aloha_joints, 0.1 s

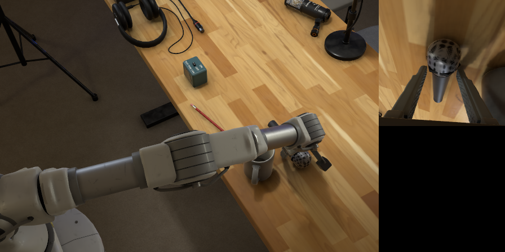R joints 17 83 32 48 -12 44 -101, 718 40 26, 20 37 -91, -97 -2 -23, 52. Torso joints 382. Camera 188 -563 1167, 23 56 -79, 89 -45 -7
[0.295, 1.456, 0.567, 0.833, -0.204, 0.765, -1.755, 0.65, 0.382]

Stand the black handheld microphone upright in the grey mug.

[0.296, 1.453, 0.564, 0.840, -0.203, 0.758, -1.746, 0.15, 0.382]
